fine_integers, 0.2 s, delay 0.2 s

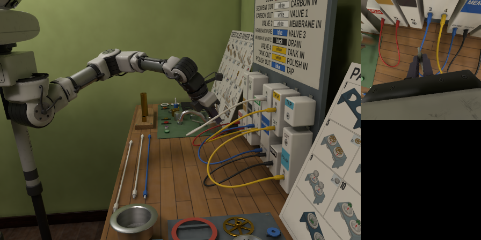R 839 66 166, 49 22 -84, 40 -92 -1, 11. Base. Camera 659 -950 505, 5 95 -31, 100 -6 -4
83879,6605,16635,-28437,-5906,-8338,1082,0,0,0

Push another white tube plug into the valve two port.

90855,3942,18995,-30011,-214,-9006,0,1,2,0
